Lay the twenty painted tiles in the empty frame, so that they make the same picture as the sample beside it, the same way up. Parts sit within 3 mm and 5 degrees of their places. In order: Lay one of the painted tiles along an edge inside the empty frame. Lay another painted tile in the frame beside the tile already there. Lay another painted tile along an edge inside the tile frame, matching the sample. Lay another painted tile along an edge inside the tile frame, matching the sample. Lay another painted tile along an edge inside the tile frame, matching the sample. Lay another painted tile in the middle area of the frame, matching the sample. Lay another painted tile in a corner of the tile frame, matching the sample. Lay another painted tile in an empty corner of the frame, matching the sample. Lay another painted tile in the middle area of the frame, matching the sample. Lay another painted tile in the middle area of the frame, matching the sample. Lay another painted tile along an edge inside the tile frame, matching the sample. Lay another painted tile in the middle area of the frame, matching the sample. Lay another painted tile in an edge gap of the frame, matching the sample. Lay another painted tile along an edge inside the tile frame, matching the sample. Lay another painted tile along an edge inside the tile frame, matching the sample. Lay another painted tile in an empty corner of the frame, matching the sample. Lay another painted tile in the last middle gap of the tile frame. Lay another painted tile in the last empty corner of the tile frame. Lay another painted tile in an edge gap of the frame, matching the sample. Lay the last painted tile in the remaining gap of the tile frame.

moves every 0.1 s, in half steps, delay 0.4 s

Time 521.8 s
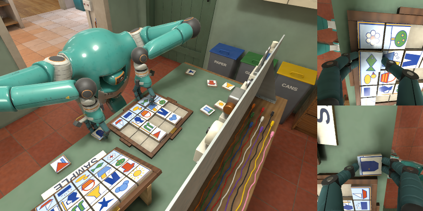C543 R441652376500600500418500557051t500466645i512534647m488534647e370590354 L486651427507600495578491438053t500535646i512466647m488466647e540580476

R530474504500582504500 L558470492502504502500m500492500
R534482506500594504500 L585474488502504502500t500506500
R534488506500600504500 L611480484502504504500e526512556
R534494506500602506500 L627488483502506504500e522512553
R534498504498602506500 L633496481502508502500i500499500
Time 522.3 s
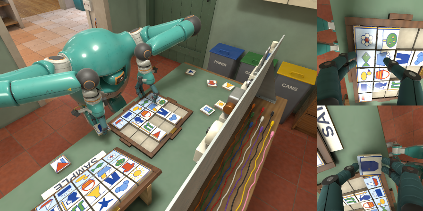C543 R446643377498600501454499589051t500466645i512534647m488534647e376586353 L493645426506600495577492437070t500544646i512458647m488457647e542579482

R534500504498602506500e540488501 L635502481502508502500
R534500506498602506500e538484503 L635510481504508502500
R534500506496602506500e536486503 L633514481502508502500
R534502506497600508500e540492503 L625520481502506502500
R534504506497600508500e540490505 L611524482502506502500
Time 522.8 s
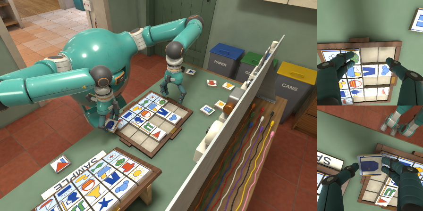C543 R455641378495600503546499589051t500466645i512534647m488534647e387584353 L527642421502600497574496433074t500546646i512455647m488455647e548583494

R534506504495602508500e539488507 L585526484
R534510506495600508500e537490507 L561524490500504500500
R530514506495594508500e537494507 L534518494
R528514504493586509500e533492508 L514508497
R522514502494568506500 L504504498
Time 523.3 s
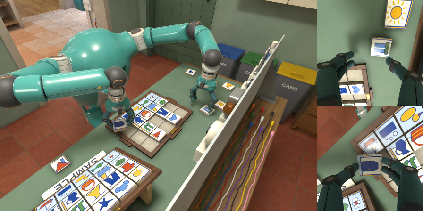C543 R465642379492599506599507514051t500466645i512534647m488534647e398581354 L559648416499600500570500429074t500546646i512455647m488455647e550590491

R516514503496546504500
R508510501498526502500
R504506502500512500500
R500502500500504500500
hold
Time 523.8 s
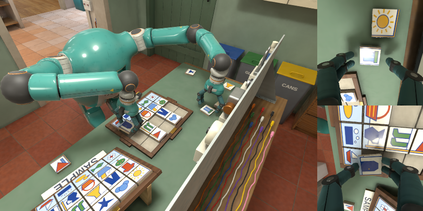C543 R472646381490599507583513446051t500466645i512534647m488534647e406580356 L564651415500600500569500428074t500546646i512455647m488455647e550592489

hold
R500500500500500500500
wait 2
R502502502500502500500 L500510502t500495500i500505500m500505500
R502508502 L502518504500502500500
R500514502500502500500 L502522504t500495500i500505500m500505500
R500516500 L500520502t500495500i500505500m500505500
